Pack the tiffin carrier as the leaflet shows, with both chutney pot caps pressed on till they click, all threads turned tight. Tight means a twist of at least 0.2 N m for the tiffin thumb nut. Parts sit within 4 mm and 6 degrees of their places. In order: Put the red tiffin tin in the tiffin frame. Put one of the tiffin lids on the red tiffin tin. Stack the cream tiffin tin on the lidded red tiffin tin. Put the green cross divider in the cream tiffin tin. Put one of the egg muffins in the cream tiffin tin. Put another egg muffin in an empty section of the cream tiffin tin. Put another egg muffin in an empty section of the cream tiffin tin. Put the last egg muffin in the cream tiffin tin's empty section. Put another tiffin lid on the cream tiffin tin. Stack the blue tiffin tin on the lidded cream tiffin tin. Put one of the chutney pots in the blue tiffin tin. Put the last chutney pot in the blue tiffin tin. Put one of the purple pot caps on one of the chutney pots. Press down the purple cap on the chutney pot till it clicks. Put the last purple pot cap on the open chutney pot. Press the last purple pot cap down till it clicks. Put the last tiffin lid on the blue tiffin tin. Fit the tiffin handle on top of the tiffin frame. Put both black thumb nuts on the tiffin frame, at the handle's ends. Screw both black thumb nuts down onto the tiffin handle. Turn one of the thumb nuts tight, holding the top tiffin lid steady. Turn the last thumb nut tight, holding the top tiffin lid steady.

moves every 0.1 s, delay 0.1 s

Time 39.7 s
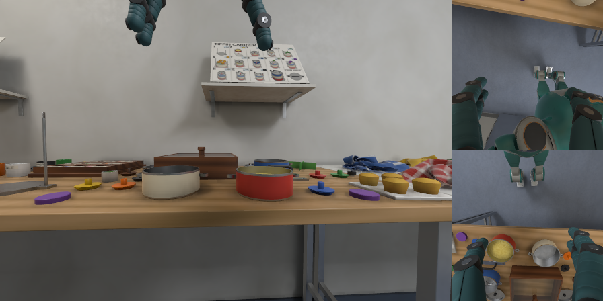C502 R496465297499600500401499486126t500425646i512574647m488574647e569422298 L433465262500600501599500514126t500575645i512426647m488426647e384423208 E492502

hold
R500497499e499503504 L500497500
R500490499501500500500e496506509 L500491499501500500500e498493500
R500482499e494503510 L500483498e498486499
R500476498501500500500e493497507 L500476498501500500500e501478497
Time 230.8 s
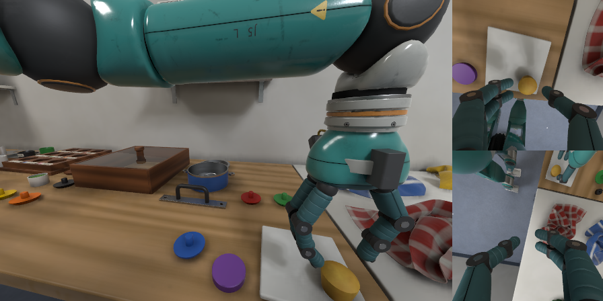C514 R583486260500600500492500600024t500479645i512520646m488520647e633448209 L538542288506600499599494491046t500532646i512469647m488469647e460483295 E509514

L500515500
L500511500
L500508500
L500504500
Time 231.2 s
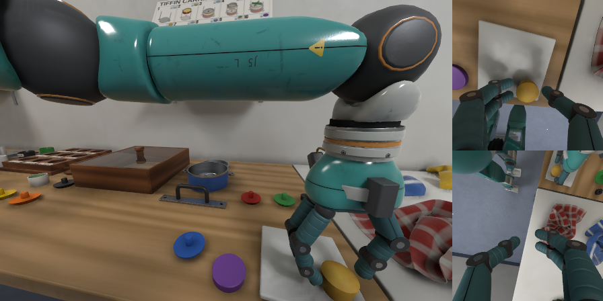C514 R583486260500600500492500600024t500479645i512520646m488520647e633448209 L538547288506600499599494491046t500532646i512469647m488469647e461487295 E509514

hold
hold
Lt500495500i500505500m500505500
hold
Lt500494500i500505500m500505500
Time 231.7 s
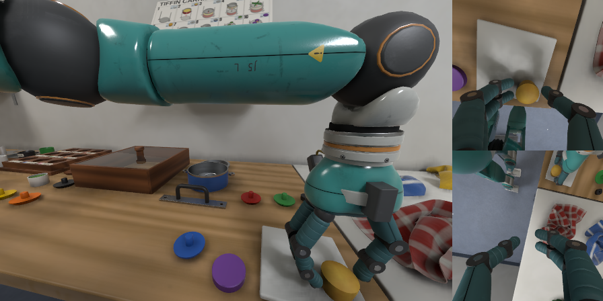C514 R583486260500600500492500600024t500479645i512520646m488520647e633448209 L538548288506600499599494491041t500530646i512471647m488471647e461487295 E509514

Lt500495500i500505500m500505500
Lt500498499i500501500m500501500
Lt500497499i500501500m500502500
L500498500m500502499
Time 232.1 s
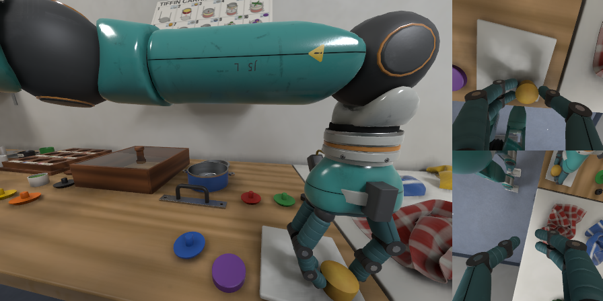C514 R583486260500600500492500600024t500479645i512520646m488520647e633448209 L538548288506600499599494491034t500526646i512476646m488474647e461487295 E509514

L500493500t500496499i500502499m500504499
L497487500
L493483500500499500500
L485482500500498500500i500501500
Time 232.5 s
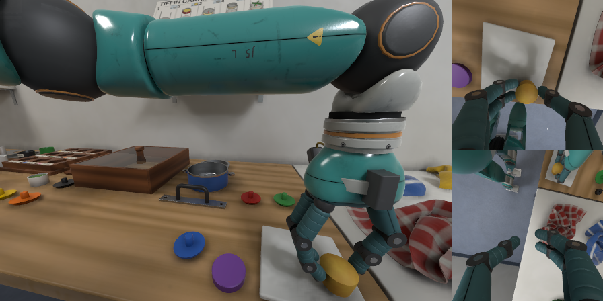C514 R583486260500600500492500600024t500479645i512520646m488520647e633448209 L537544288506600499599494491032t500525645i512477646m488474647e460486295 E509514

L472482499500496500500m500505499
L460484499500494500500t500498500
L454486499500493500500
L450487499499494500500
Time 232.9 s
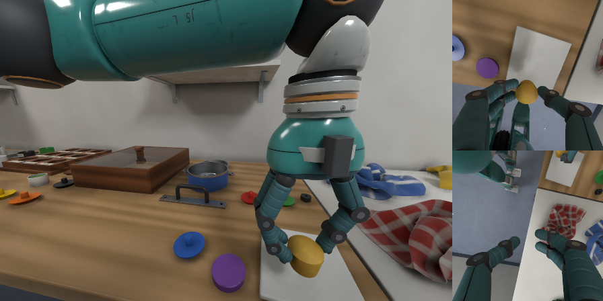C514 R583486260500600500492500600024t500479645i512520646m488520647e633448209 L524537287506600500600494498031t500525645i512478646m488475647e449482297 E509514

L449487498499494500500
L449488498500494501500
L449488498499494501500
L449489498499494501500
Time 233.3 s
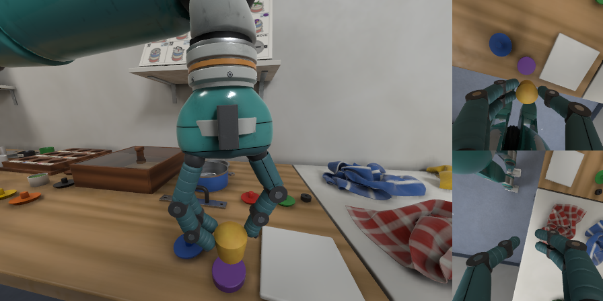C514 R583486260500600500492500600024t500479645i512520646m488520647e633448209 L501531286506600500600493507031t500525646i512478646m488475647e427479297 E509514

L449489499500494501500
L449489499500495501500
L449488498499495500500
L449488498499495500500
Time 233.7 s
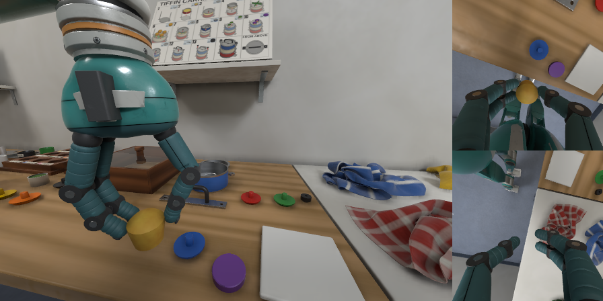C514 R583486260500600500492500600024t500479645i512520646m488520647e633448209 L479526286506600501599494516031t500524645i512478646m488475647e404475289 E509514

L449489498499495501500
L449489498499495501500
L449489498500495500500
L449489498500495500500
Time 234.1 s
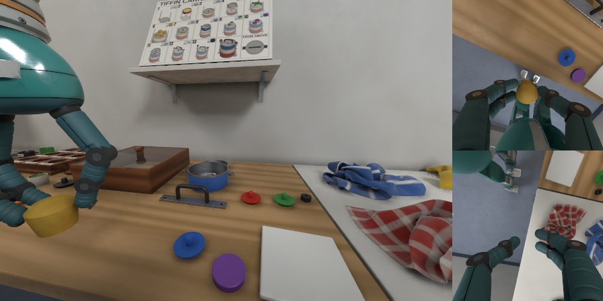C514 R583486260500600500492500600024t500479645i512520646m488520647e633448209 L456521285506600501597494524031t500524645i512478646m488475646e382468273 E509514

L448489498500495501500
L448488498500495501500
L449488498499495500500
L449489498499495500500
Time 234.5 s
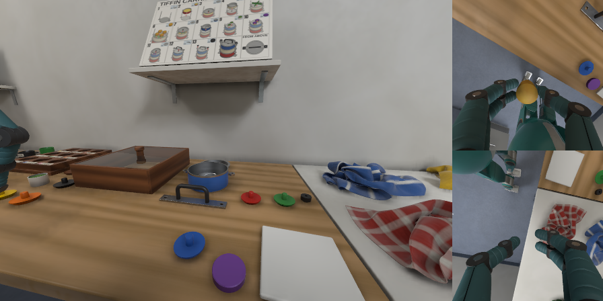C514 R583486260500600500492500600024t500479645i512520646m488520647e633448209 L434517284506600502595494531031t500524645i512478646m488475646e368456247 E509514

L448489498500495500500
L448489498500495500500e502476451
L449489497500494501500e504483459
L449489498500495501500e505487466
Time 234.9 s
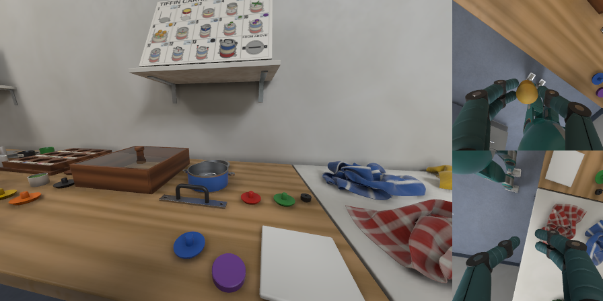C514 R583486260500600500492500600024t500479645i512520646m488520647e633448209 L411512284506600502592494538031t500524645i512478646m488475646e366443223 E509514

L449489498500495500500e506489472
L449489498500495500500e505492477
L449489497500495501500
L449489497499495501500
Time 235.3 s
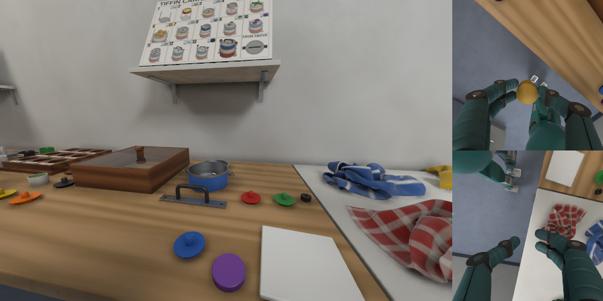C514 R583486260500600500492500600024t500479645i512520646m488520647e633448209 L388507283506600503589494546031t500524645i512478646m488475646e369438210 E509514

L449490498499495500500
L449489498500495500500
L449489498500495501500
L450489498500495501500
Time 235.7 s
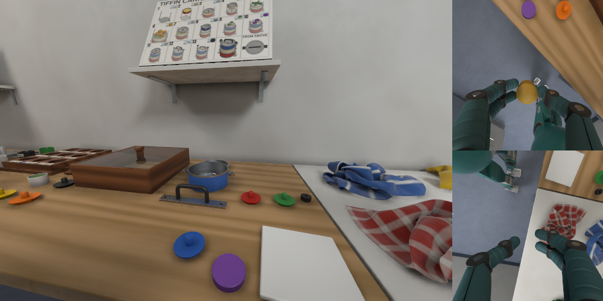C514 R583486260500600500492500600024t500479645i512520646m488520647e633448209 L366502282506600503585494552031t500524645i512478646m488475646e370436207 E509514

L451490498500495501500
L455491498500495500500e495507508
L462492498500496500500
L471494499500497501500
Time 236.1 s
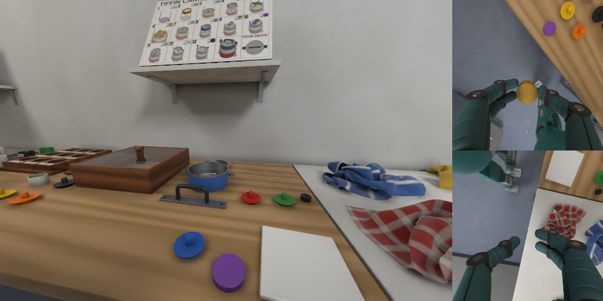C514 R583486260500600500492500600024t500479645i512520646m488520647e633448209 L345498281506600503581493558031t500524645i512478646m488475646e369438209 E509514

L481496499500498501500
L490497500
L496499500
hold
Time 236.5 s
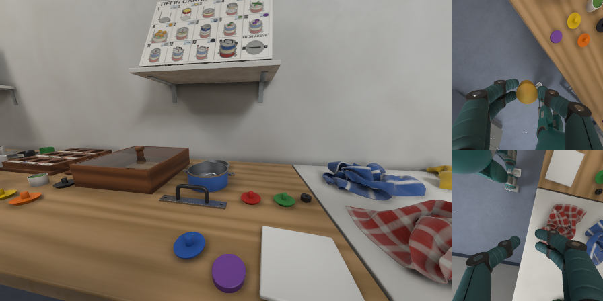C514 R583486260500600500492500600024t500479645i512520646m488520647e633448209 L337496281505600503580494560031t500524645i512478646m488475646e368439212 E509514

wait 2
B502501500
B508506500
B517512499
B527518499
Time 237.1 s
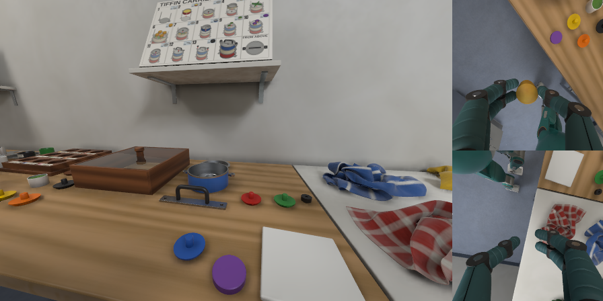C514 R583486260500600501492499600024t500479645i512520646m488520647e633449210 L337496281505600504580494560031t500524645i512478646m488475646e367440213 E509514

B535524498
B541528498
B545531498
B548534498
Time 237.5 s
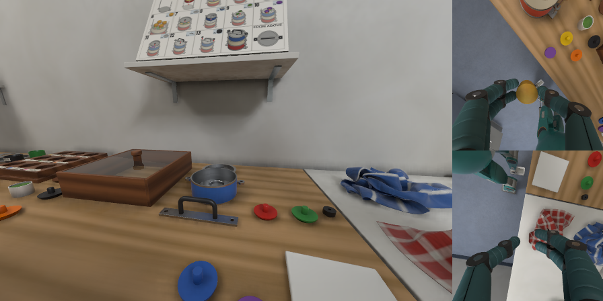C514 R583486260500600500492500600024t500479645i512520646m488520647e633448209 L337496281505600503580494560031t500524645i512478646m488475646e368439212 E509514

B549535498
B549534498
B548532498
B544530498
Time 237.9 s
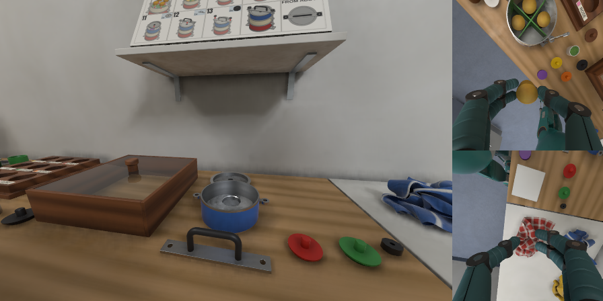C514 R583486260500600500492500600024t500479645i512520646m488520647e634448209 L337496281505600503580494560031t500524645i512478646m488475646e368439212 E509514

B538527498
B532522499
B524517499
B515511499
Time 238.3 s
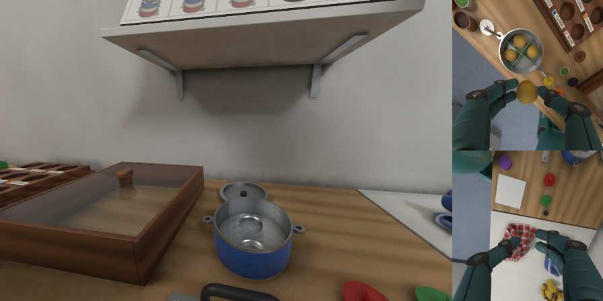C515 R583486260500600500492500600024t500479645i512520646m488520647e634448209 L337496281505600503580494560031t500524645i512478646m488475646e368439212 E509514

B506504500
hold
hold
hold
